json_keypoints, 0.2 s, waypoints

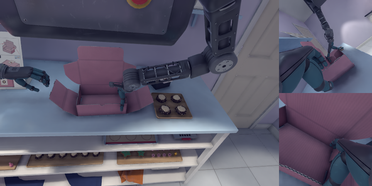R 223 -81 44, -14 10 -99, 99 -1 -14, 96, tips 15 -36 106, 21 130 107, 4 130 108, -13 130 104. L 247 289 128, 10 -57 -81, 3 82 -57, 46, tips 15 -16 124, 21 -77 125, 4 -77 126, -13 -79 122. Base. Camera -376 -10 624, 74 -21 -64, -16 -98 13
{"right": {"points": [239.3, -92.5, 162.6, 165.1, -80.2, 52.5, 280.0, -81.8, 36.1], "thumb": [15.2, -36.4, 106.2], "index": [20.8, 129.6, 107.3], "middle": [4.0, 130.4, 108.1], "ring": [-12.6, 130.4, 103.9]}, "left": {"points": [236.0, 357.8, 225.5, 248.6, 316.3, 108.8, 246.4, 262.0, 146.7], "thumb": [14.8, -16.1, 124.3], "index": [20.8, -77.3, 125.2], "middle": [4.3, -77.2, 125.8], "ring": [-12.6, -78.6, 121.7]}, "base": [0.0, 0.0, 0.000]}

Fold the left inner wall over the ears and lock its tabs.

{"right": {"points": [238.9, -92.9, 159.2, 165.1, -80.0, 49.0, 280.0, -82.0, 32.9], "thumb": [15.2, -34.2, 107.5], "middle": [1.1, 129.0, 109.0], "ring": [-7.8, 129.8, 105.2]}, "left": {"points": [237.0, 351.7, 192.2, 249.3, 305.8, 76.3, 246.5, 249.5, 120.5], "thumb": [14.8, -13.1, 124.3], "index": [20.8, -80.3, 125.2], "middle": [4.3, -80.2, 124.8], "ring": [-12.6, -81.1, 121.7]}, "base": [-0.2, -0.2, 0.000]}
